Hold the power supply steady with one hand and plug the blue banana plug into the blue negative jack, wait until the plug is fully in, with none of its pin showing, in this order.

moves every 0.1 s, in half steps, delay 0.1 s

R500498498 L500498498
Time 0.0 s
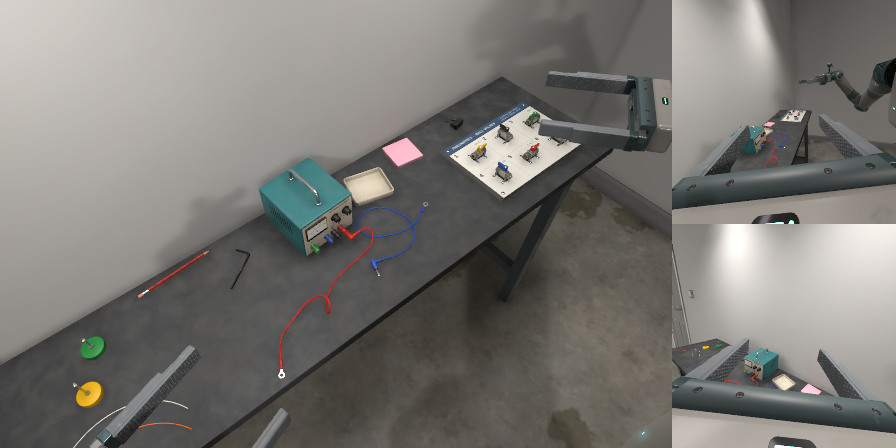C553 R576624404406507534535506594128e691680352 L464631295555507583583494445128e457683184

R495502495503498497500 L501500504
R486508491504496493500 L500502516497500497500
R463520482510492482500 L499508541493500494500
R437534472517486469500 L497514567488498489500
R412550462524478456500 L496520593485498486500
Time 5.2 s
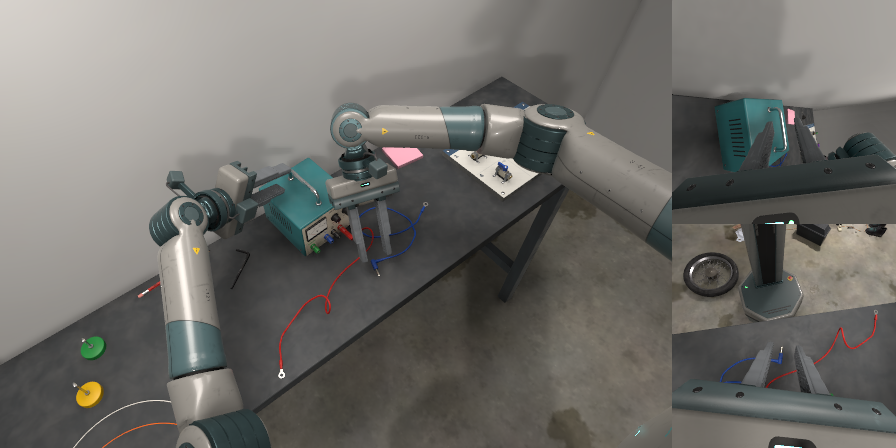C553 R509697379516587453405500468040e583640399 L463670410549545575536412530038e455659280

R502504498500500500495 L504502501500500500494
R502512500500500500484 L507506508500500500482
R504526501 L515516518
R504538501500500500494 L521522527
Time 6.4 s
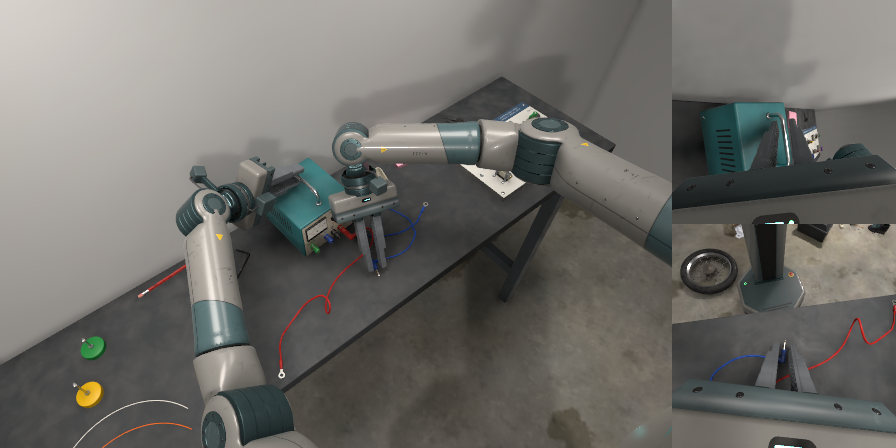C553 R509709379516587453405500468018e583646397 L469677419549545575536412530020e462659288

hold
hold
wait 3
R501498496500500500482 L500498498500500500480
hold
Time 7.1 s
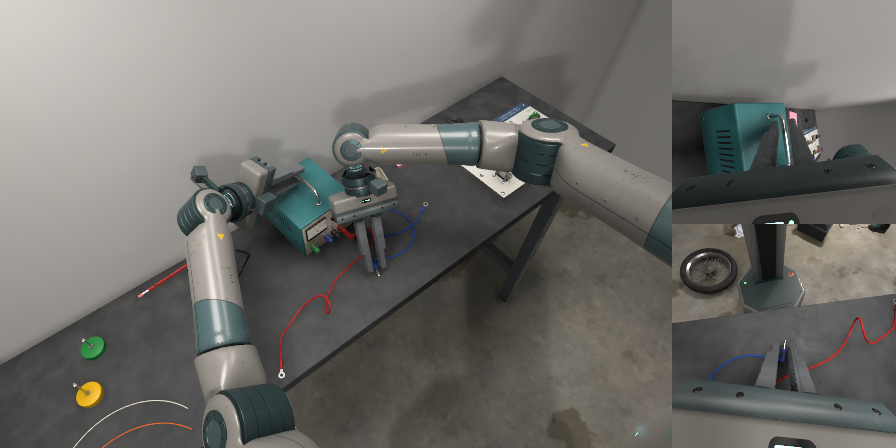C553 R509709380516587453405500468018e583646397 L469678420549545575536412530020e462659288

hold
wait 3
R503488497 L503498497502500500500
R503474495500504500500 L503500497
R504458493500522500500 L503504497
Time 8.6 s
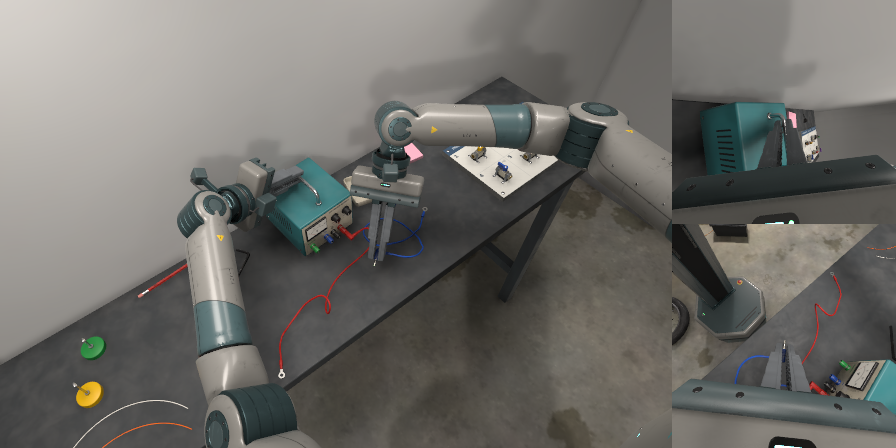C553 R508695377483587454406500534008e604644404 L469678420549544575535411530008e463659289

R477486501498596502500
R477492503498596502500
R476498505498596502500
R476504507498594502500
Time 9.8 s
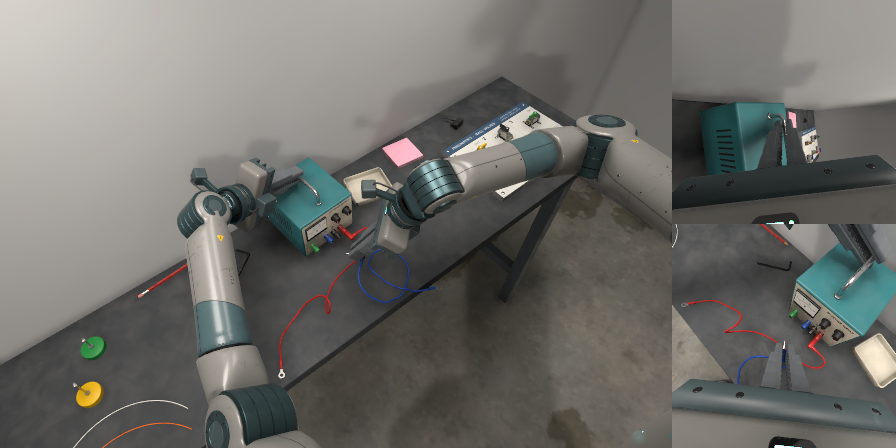C553 R497698381453587514530500595008e608651402 L469678420549544575534411530008e463659289

R480518516502584500500
R479520520502566500500
R478518524500546500500
R479514522
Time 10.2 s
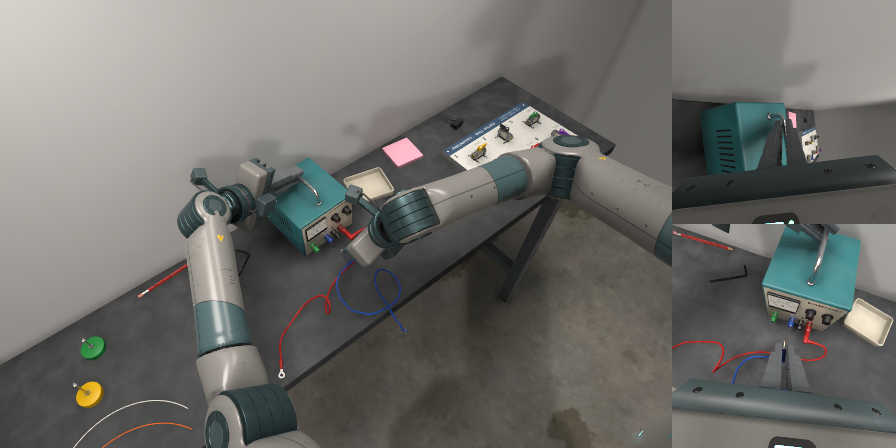C553 R494701384464587534569500572008e594657397 L469678420549544575534411530008e463659289

R484510519
R489504512
hold
hold
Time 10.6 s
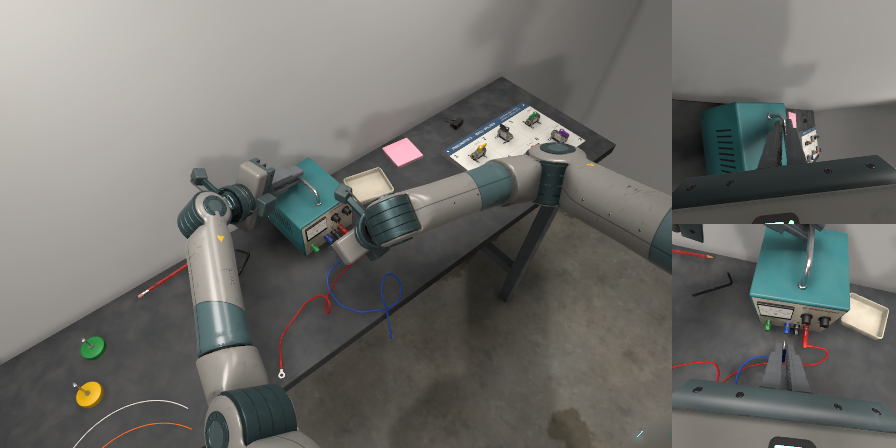C553 R491703387468587538576500565008e590658395 L469678420549544575534411530008e463659289

R500500500502500500500
hold
hold
hold
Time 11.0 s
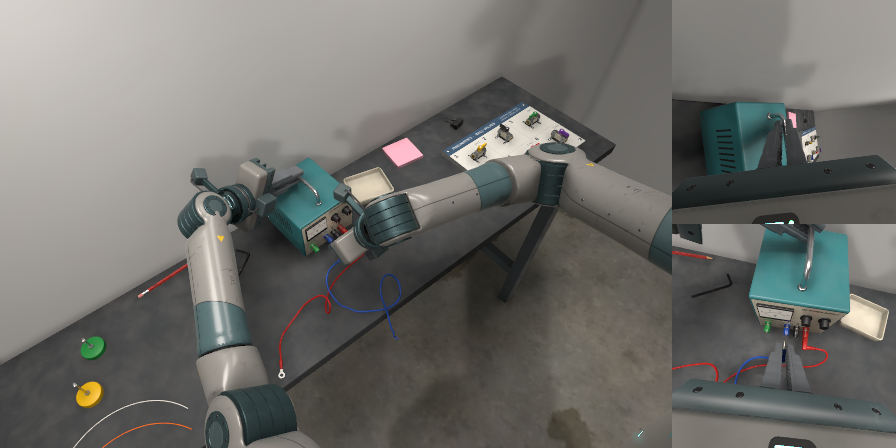C553 R491703388467586538576500565008e589658395 L469678420549544575534411530008e463659289

R500498500
hold
hold
hold
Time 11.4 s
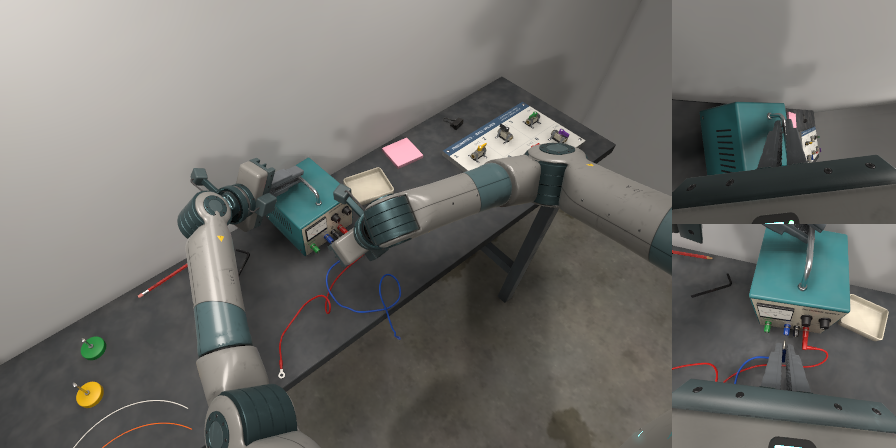C553 R491703388467586539576500565008e589658395 L469678420549544575534411530008e463659289

hold
R500500502
hold
hold
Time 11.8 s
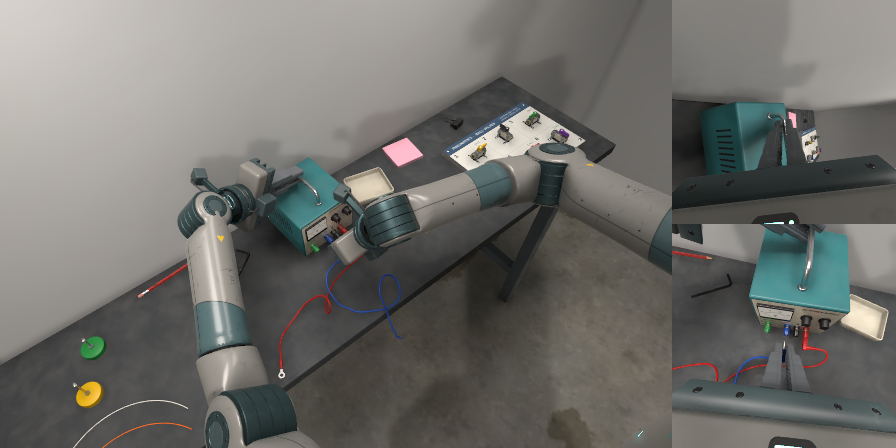C553 R491703388467586539576500565008e589658395 L469678420549544575534411530008e463659289

hold
hold
hold
R499498504498502500500
R496498507
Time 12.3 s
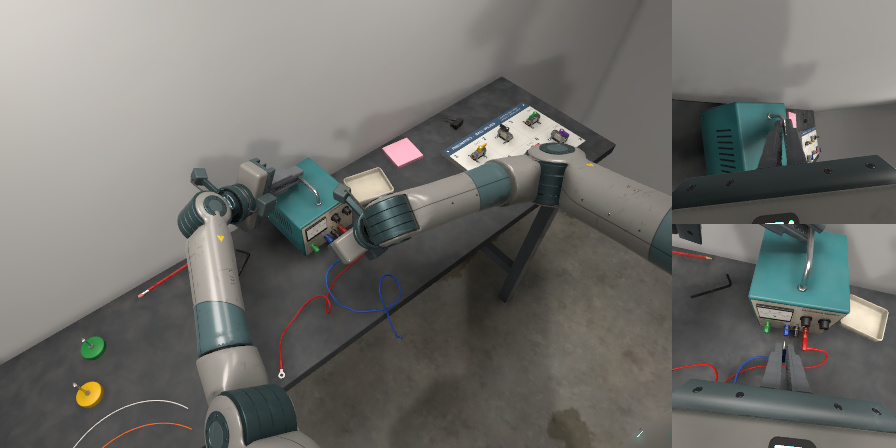C553 R490703388467586539576500565008e589658395 L469678420549544575534411530008e463659289

R494498509
R492498508
R492500508
R492498508
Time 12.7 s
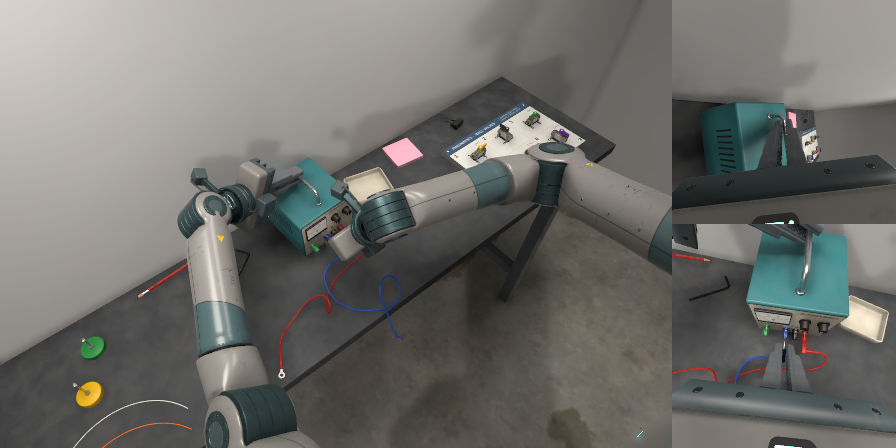C553 R489703389468587538577500564008e589658395 L469678420549544575534411530008e463659289

R494500509
R494498509
R494500509
R494498509
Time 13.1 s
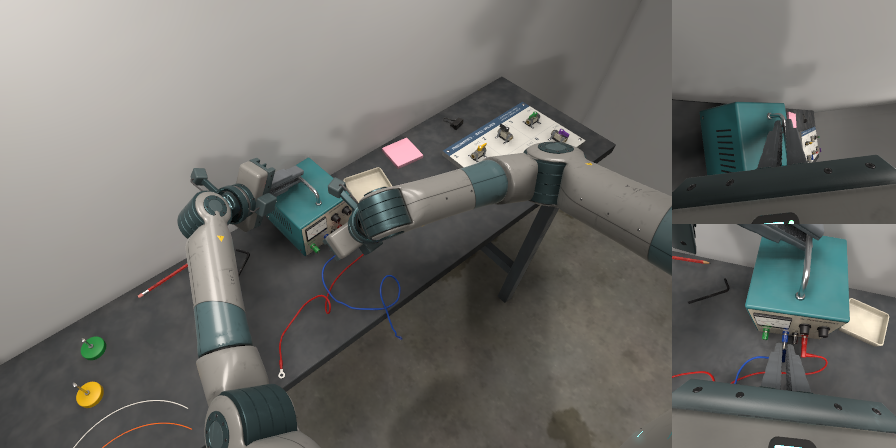C553 R488703391468587538577500564008e588658395 L469678420549544575534411530008e463659289

R493500511
R493500511
R494500509502500500500
hold
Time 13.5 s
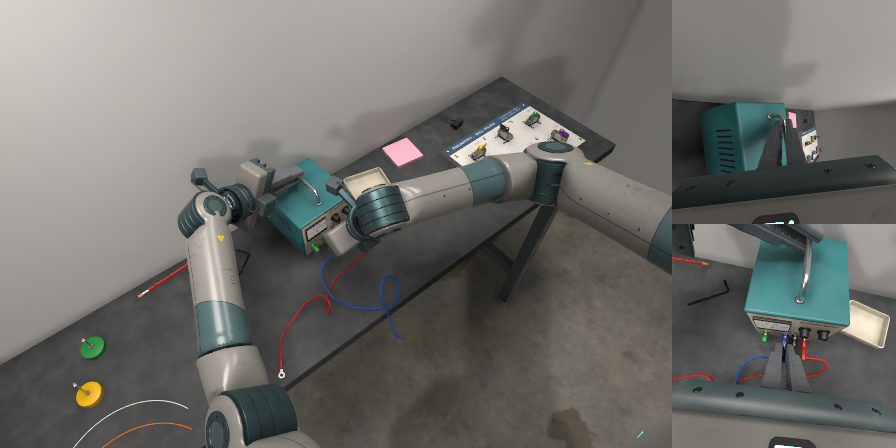C553 R487703392468587538577501564008e588657395 L469678420549544575534411530008e463659289

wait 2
R497500505
R494498507
R492498510
R491500512
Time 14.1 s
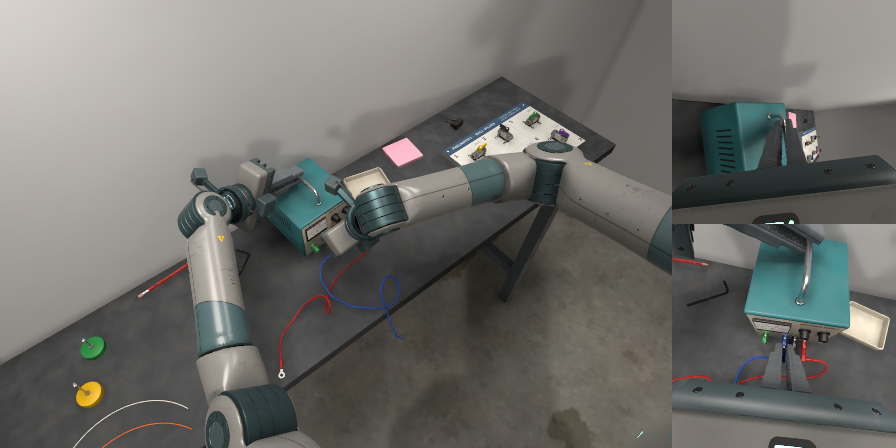C553 R487703392468587538577500564008e587657395 L469678420549544575534411530008e463659289

R489500514
R488500518
R485500519
R485498519 L503514497
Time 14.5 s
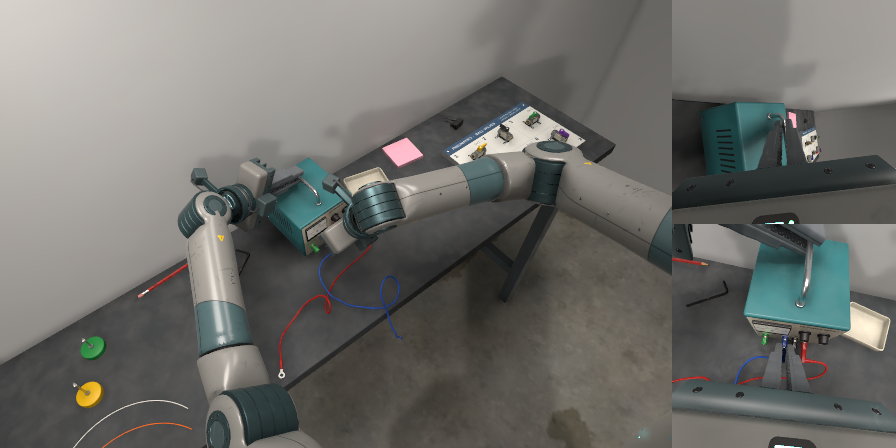C553 R487703393469588537577500564008e587657395 L469678420549544575534411530008e463659289

hold
hold
hold
hold
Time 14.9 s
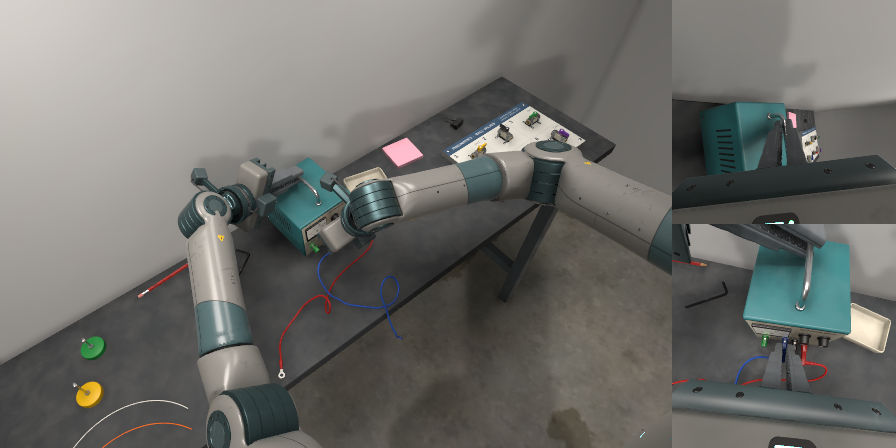C553 R486703393470588537577500564008e586656395 L469678420549544575534411530008e463659289

R491498514
hold
R491498514
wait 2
R496498507 L503504497
R502498502505500505510 L503496495498502502512
R502498500503500505507 L503494495
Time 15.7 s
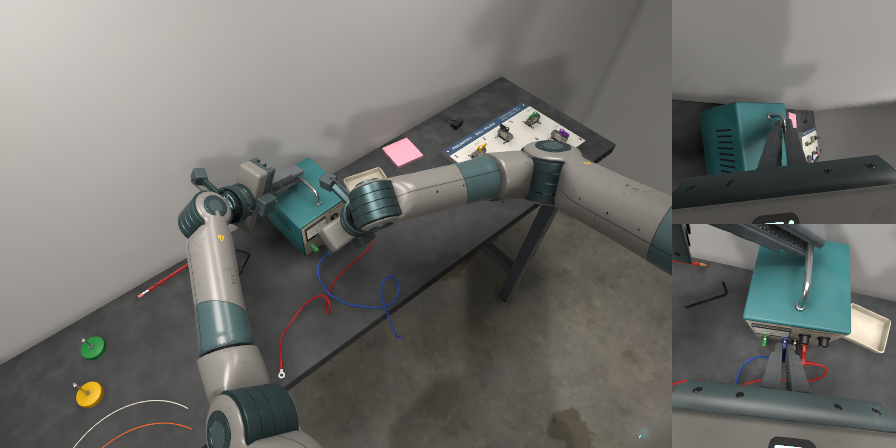C553 R486703393470588537577500564008e586656395 L469678420548544576534411530008e463659289

L503492497500502502500
hold
R502500498502500500500
L503496497
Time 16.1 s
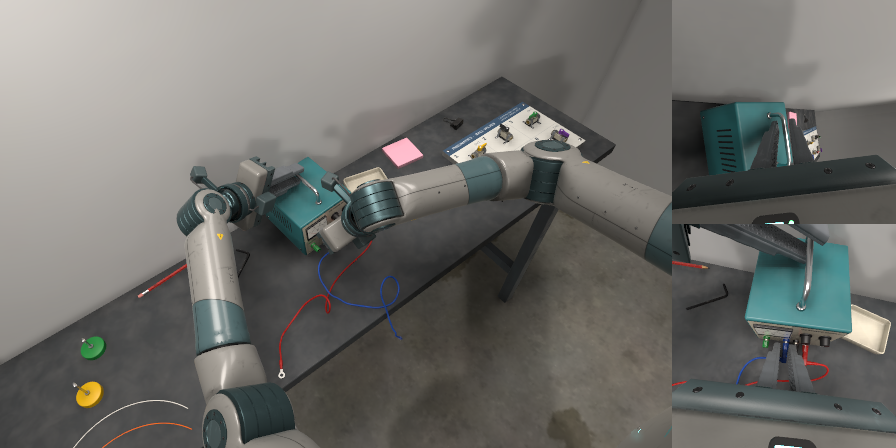C553 R486703394468587537577501564015e587657395 L469678420549545575535412531020e462659289

R502500498 L501496496
R503494497 L498494491
R508486493 L495490487
R512470490e500482508 L487484477
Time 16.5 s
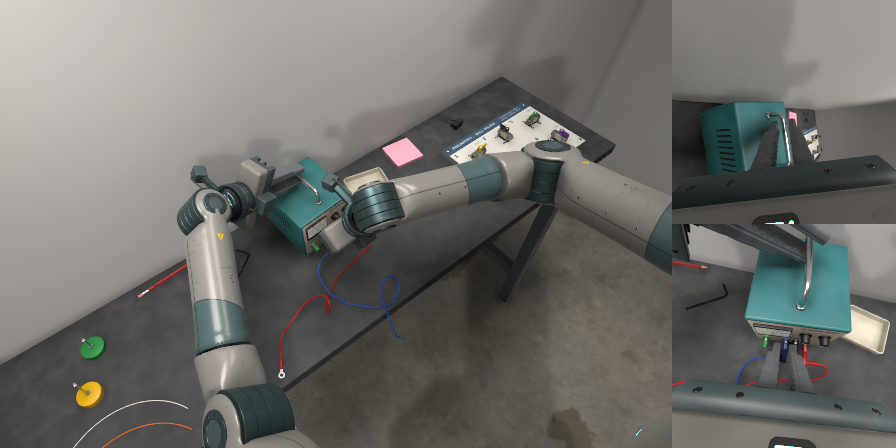C553 R486703394468587538577500564015e587657395 L469677420549545575536412530020e462659288

R518454484500500500518 L481476465500500500513
R529440480 L474466453e477504472
R538432476500500500532 L471456446500500500530
R546430475 L467450446
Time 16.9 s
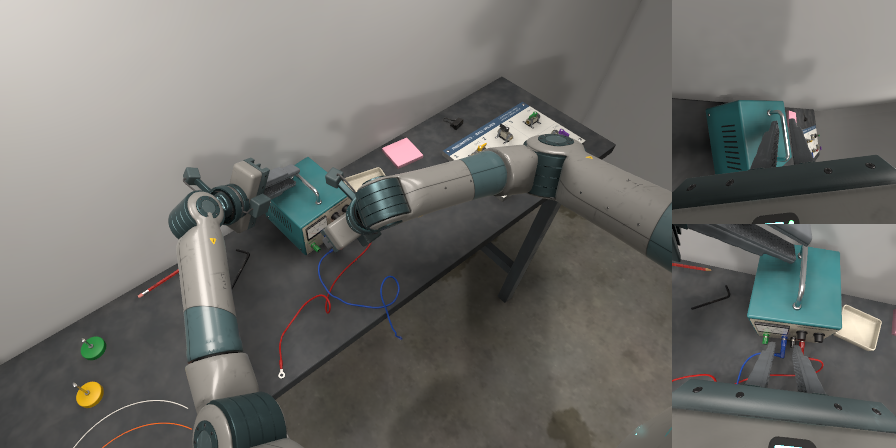C553 R488698392468587538577500564033e588654396 L467674416548545575536412531020e459659285

R553430475500502500518 L469446446500500500540
R557434476e520464519 L469444448500500500535
R557436476e523446524 L470444450
R547450480e520450521 L477452458
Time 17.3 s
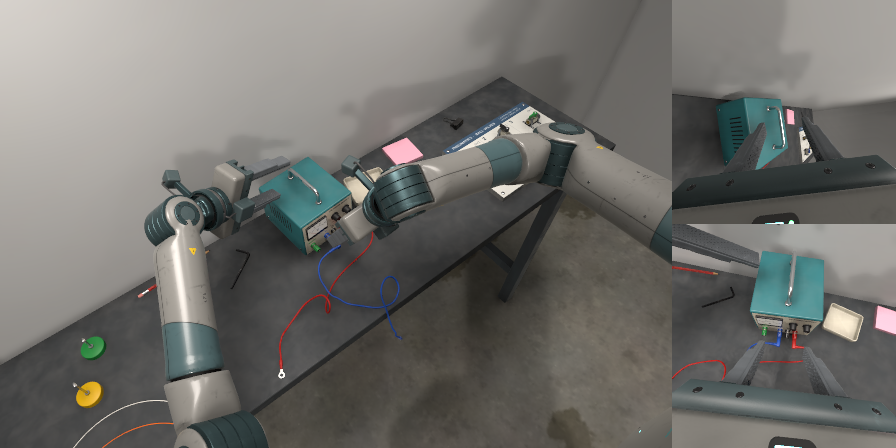C553 R496687388468587538577500564070e591649399 L462667408548546575536412531067e454659278

R536462483e515460516 L484464470
R523480489 L494478482
hold
hold
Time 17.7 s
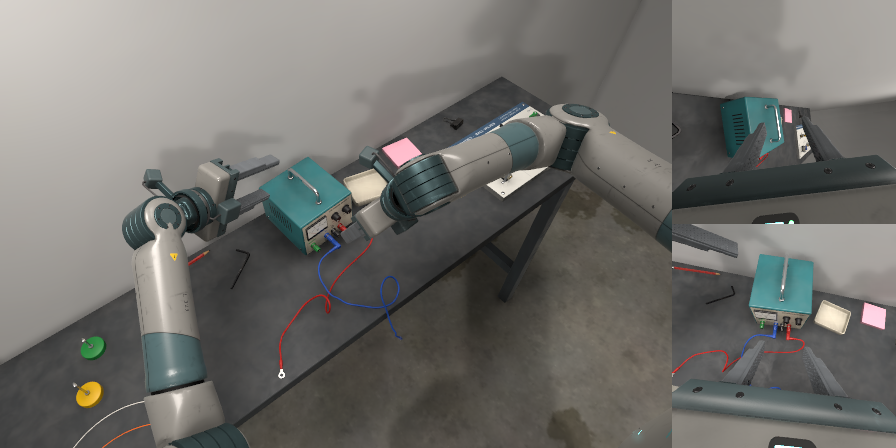C553 R502680386468586539577500564070e594642402 L458661402548546575536412531067e450657275

L501498496
hold
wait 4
R503498497
hold
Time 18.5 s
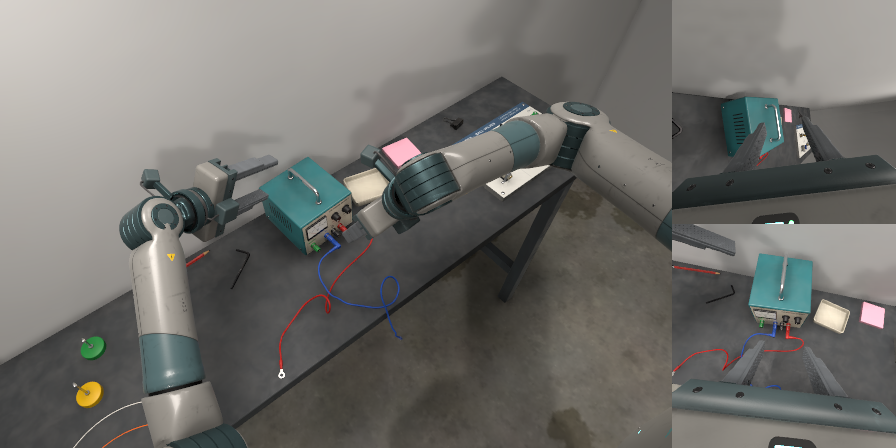C553 R503680386468587538577500564070e594642402 L458660402548546575536412531067e450657274

hold
hold
hold
hold
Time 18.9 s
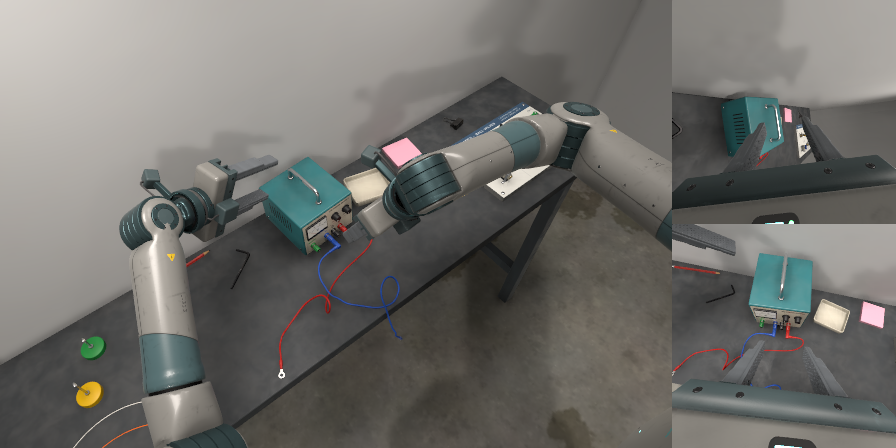C553 R503680385468587538577500564070e594642402 L458660402548546575536412531067e450657274

hold
hold
hold
hold
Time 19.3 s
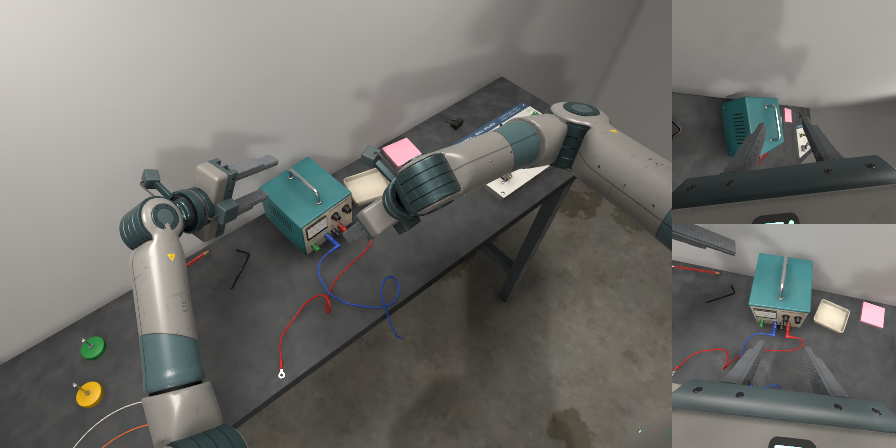C553 R503680385468587538577500564070e594642402 L458661402548546575536412531067e450657274

hold
hold
hold
hold
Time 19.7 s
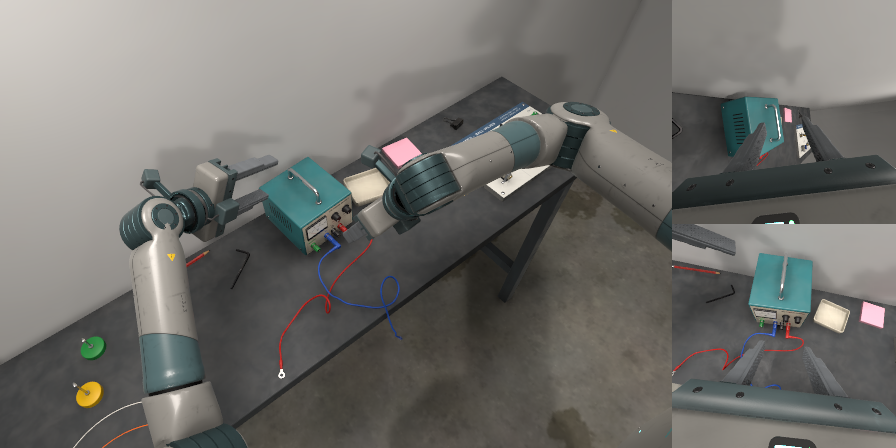C553 R503680385468587538577500564070e594642402 L458660402548546575536412531067e450657274

hold
hold
hold
hold
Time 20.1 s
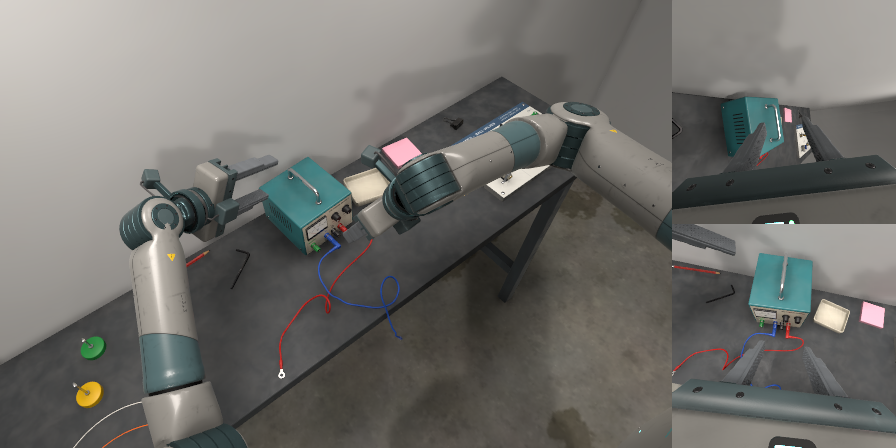C553 R503680385468587538577500564070e594642402 L458660402548546575536412531067e450657274

done
